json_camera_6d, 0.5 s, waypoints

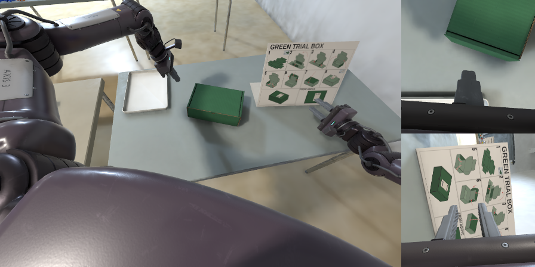R 475 -117 612, -26 -71 65, 6 -68 -73, 30. L -110 -259 698, 36 38 85, 2 91 -41, 0. Base. Camera 1442, 0 -50 -87
{"right": {"position": [0.475, -0.117, 0.612], "rotation": [-0.963, 0.154, -0.222, 0.058, -0.684, -0.728], "gripper": 0.030}, "left": {"position": [-0.110, -0.259, 0.698], "rotation": [0.931, -0.171, -0.322, 0.024, 0.910, -0.414], "gripper": 0.000}, "base": [0.000, 0.000, 0.000]}

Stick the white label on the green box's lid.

{"right": {"position": [0.490, -0.113, 0.607], "rotation": [-0.960, 0.182, -0.210, 0.047, -0.639, -0.768], "gripper": 0.030}, "left": {"position": [-0.110, -0.259, 0.698], "rotation": [0.930, -0.172, -0.323, 0.024, 0.910, -0.414], "gripper": 0.000}, "base": [0.000, 0.000, 0.000]}
